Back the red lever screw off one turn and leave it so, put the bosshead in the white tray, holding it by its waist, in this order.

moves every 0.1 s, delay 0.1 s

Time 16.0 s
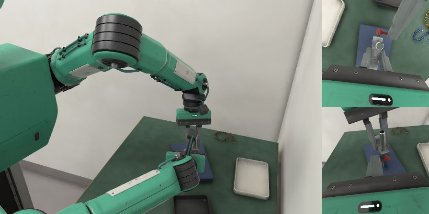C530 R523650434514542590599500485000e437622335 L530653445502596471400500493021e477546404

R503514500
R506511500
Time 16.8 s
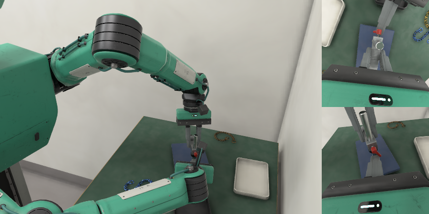C530 R531659433513542590599500485000e439626346 L530653445502596471400500493021e477546404

R512492502
R509489502
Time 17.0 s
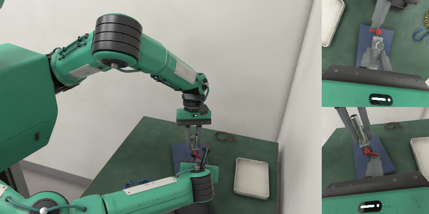C530 R535659433513542590599500485000e441624350 L530653445502596471400500493021e477546404

R505489501
R502491501
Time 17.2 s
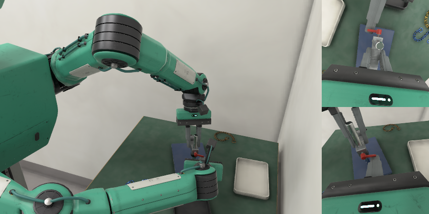C530 R538656434513542590599500485000e443621355 L530653445502596471400500493021e477546404

R500494500
hold
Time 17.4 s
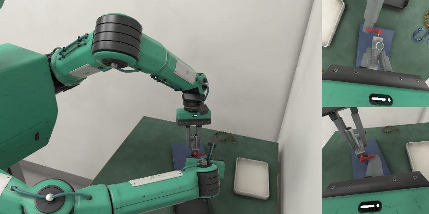C530 R538655434513543590599500485000e443621355 L530653445502596471400500493021e477546404

hold
hold
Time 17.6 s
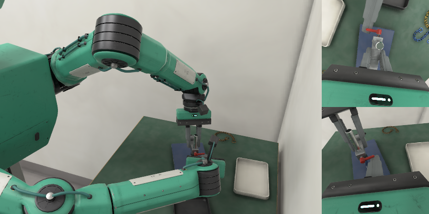C530 R538654434513543589599500485000e443620355 L530653445502596471400500493021e477546404

hold
hold
L498499500
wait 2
R497496494 L498495500
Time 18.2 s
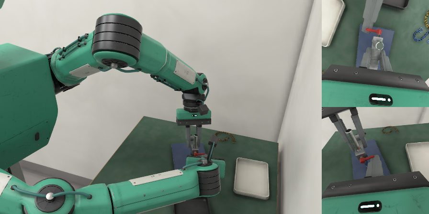C530 R538654434513543589599500485000e443621355 L530653445502596471400500493021e477546404

R496492486 L498490500
R494487477 L498481500
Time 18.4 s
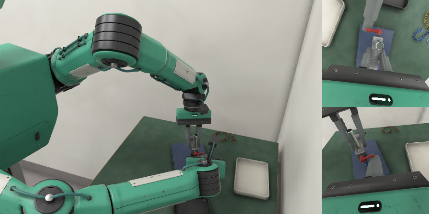C530 R538654432513543589599500485000e443621354 L530652445502596471400500493021e476546404

R490484472 L498473500
R486481469 L498469500
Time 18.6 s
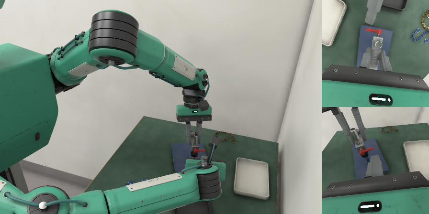C530 R537651427514543589599500485000e442620349 L530648445502596471400500493021e475544403

R483478468 L498467500
R480476467e488491460 L498467500
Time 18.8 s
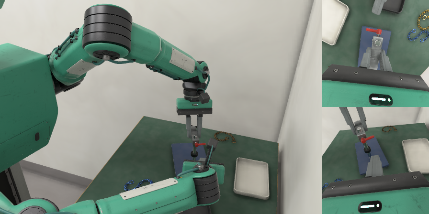C530 R534647420514543589599500485000e440619340 L530641445502596471400500493021e472541403

R478476467e486490460 L499467499
R478477469 L506469497500501500500
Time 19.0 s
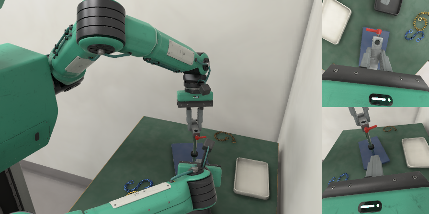C530 R529640411514543589599500485000e435616326 L530633445502596471400500493021e467536403

R480479472 L517473494500502500500e500494506
R485484479 L531486490500503500500e513502508
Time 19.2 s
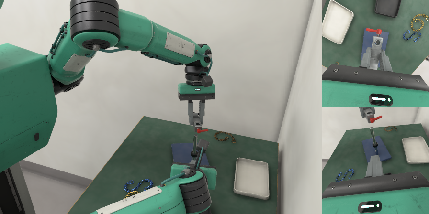C530 R525637406514543589599500485000e433615322 L532628444502596471400500494021e466536404

R490490487 L542499488500504500500e524511508
R495495494 L547507486500504500500
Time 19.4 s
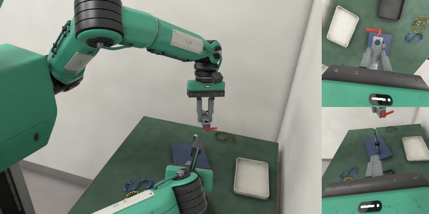C530 R522634402514543589599500485000e430614316 L540626442500596471400499497021e468535406

L548510485499503499500
L546513485499503498500
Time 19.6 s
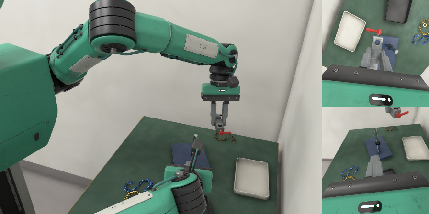C530 R522634401514543589599500485000e429613314 L550628439499596472400499500021e475539407

L543517486500504498500
L537524488500504499500
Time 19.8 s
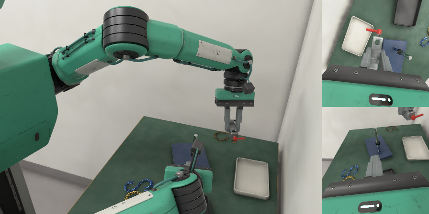C530 R522633401514543589599500485000e429613314 L561632436499596471400499502021e481543410

R498499500 L532530489500503499500
L525534491499503499500
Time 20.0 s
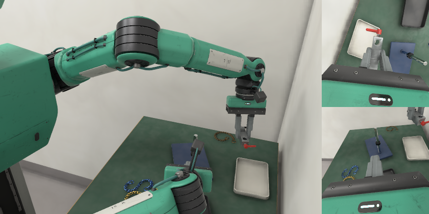C530 R522633401514543589599500485000e429613314 L568638433498596472400499505021e487549412

L518536493499503499500
L512539496500503499500
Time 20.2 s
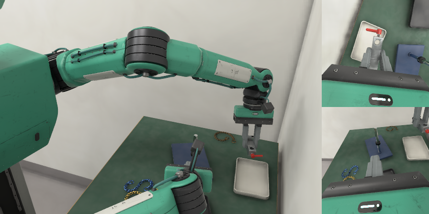C530 R522634401514543589599500485000e429613314 L575647432497596471400499508021e494558414

L509540497500503499500
L505540497
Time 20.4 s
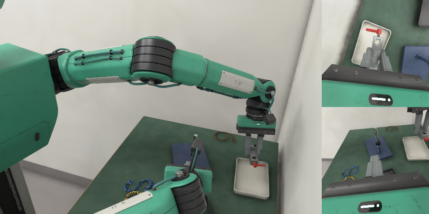C530 R522633401514543589599500485000e429613314 L576654431497596472401500510021e496561415

L502538498500502500500
L500529499500502500500
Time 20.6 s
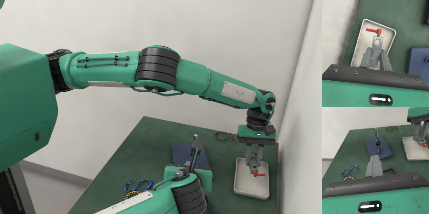C530 R522634401514543589599500485000e429613314 L578665431496596472401499512021e500570416

L499519500500502499500
L498509500
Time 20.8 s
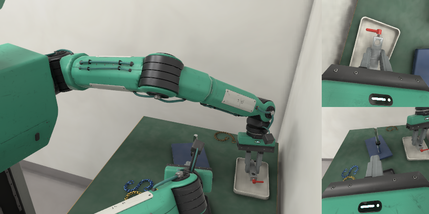C530 R522634401513543589599500485000e429613314 L578670431496596472401500513021e501573416

L498502500
hold
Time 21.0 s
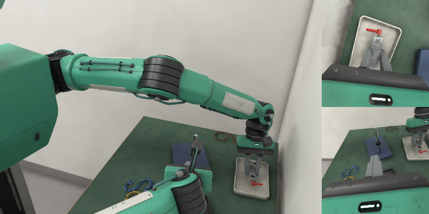C530 R522633401513543589599500485000e429613314 L578671431496596472401500514021e501573416

hold
L499499500
L499502500
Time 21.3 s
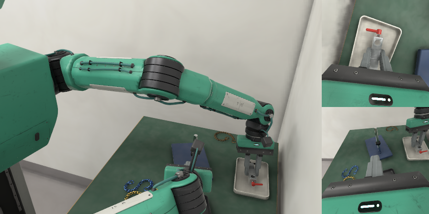C530 R522633401513543589599500485000e429613314 L578671431496596472401500514021e501573416

L498504500
L498504500
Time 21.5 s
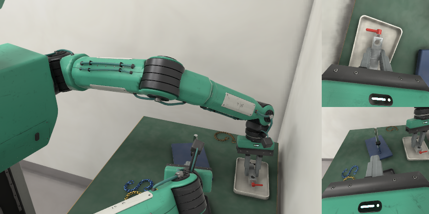C530 R522634401513543589599500485000e429613314 L578673431496596472401500514021e502574417

L499503500
L499503500
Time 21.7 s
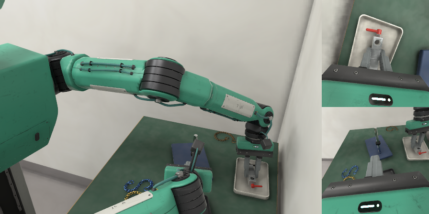C530 R522633401513543589599500485000e429613314 L578674431496596472401500514021e502575417

L498503500
L498504500
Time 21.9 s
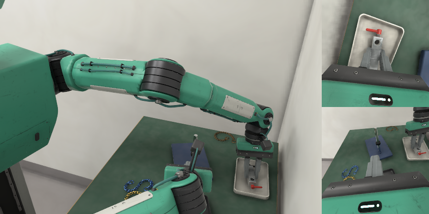C530 R522634401513543589599500485000e429613314 L578675431496596472401500514021e502576417

L498504500e502512499
L499504500e501515497
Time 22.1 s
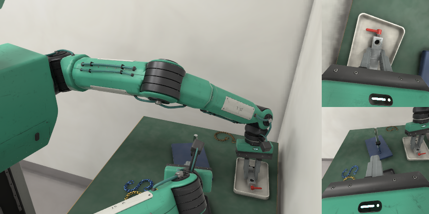C530 R522634401513543589599500485000e429613314 L578676431496596472401500514021e502577416

L499504499e501513498
L499498499e502500503
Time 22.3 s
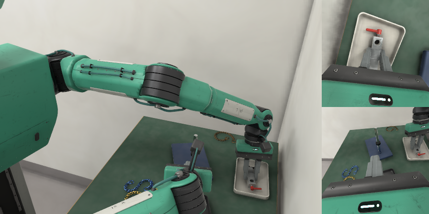C530 R522633401514543589599500485000e429613314 L578676431496596472401500514021e502579416

hold
hold
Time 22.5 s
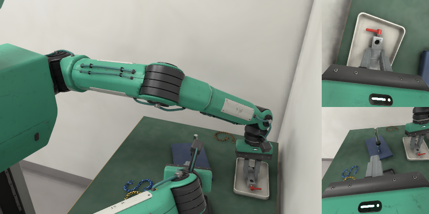C530 R522634401513543589599500485000e429613314 L578676431496596472401500514021e502578416

L498498500
hold
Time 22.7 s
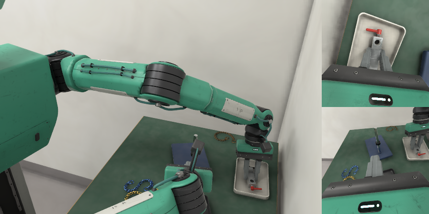C530 R522634401513543589599500485000e429613314 L578676431496596472401500514021e502577416

hold
R498499500500500500540 L499499499500500500519
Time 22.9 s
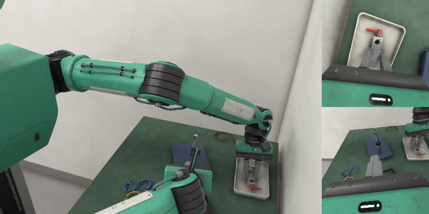C530 R522633401513543589599500485000e429613314 L578676431496596472401500514021e502577416

hold
hold
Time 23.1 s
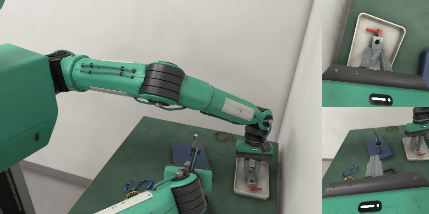C530 R522633401513543589599500485010e429613314 L578676431496596472401500514031e502578416

hold
L498498500
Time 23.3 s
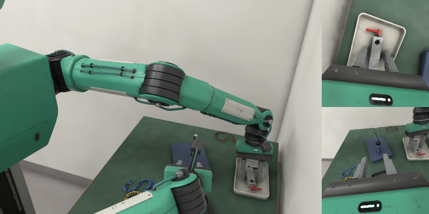C530 R522634401513543589599500485040e429613314 L578676430496596472401500514040e502578416

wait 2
L499497500
L499493500
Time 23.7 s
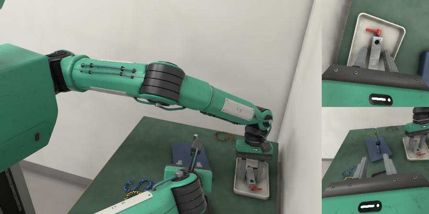C530 R522634401513543589599500485040e429613314 L578676431496596472401500514040e502577416

L499488501
L498481503
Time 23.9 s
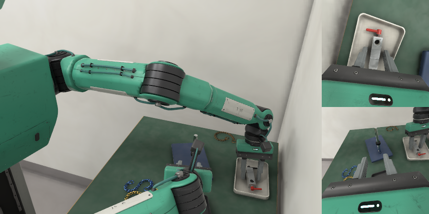C530 R522634401513543589599500485040e429613314 L578675431496596472401500514040e502576416

L498470505
L499460506
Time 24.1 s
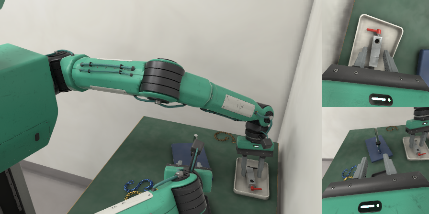C530 R522634401513543589599500485040e429613314 L578672431496596472401500514040e501575416

L499456506
L499461505
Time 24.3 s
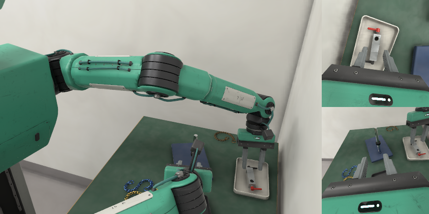C530 R522634401513543589599500485040e429613314 L578664432496596471401500514040e500570416

L499471504
L499482502
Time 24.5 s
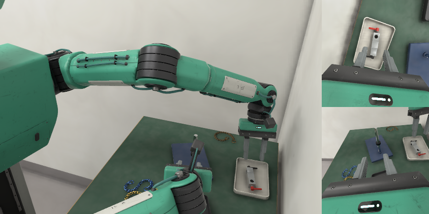C530 R522633401513543589599500485040e429613314 L578655434496596471401500514040e499565417

L499491501
hold
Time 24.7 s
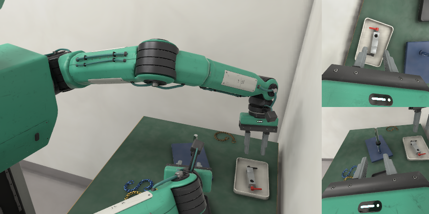C530 R522633401513543589599500485040e429613314 L578651434496596471401500514040e498563417

hold
hold
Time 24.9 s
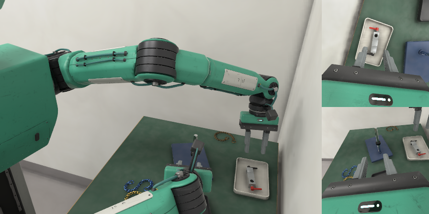C530 R522634401513543589599500485040e429613314 L578650434496596471401500514040e498563417

hold
hold
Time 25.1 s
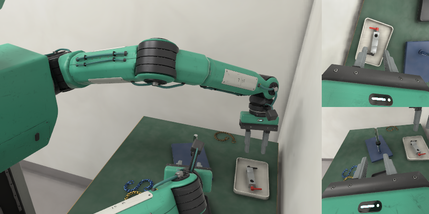C530 R522634401513543589599500485040e429613314 L578650434496596471401500514040e498563417

hold
hold
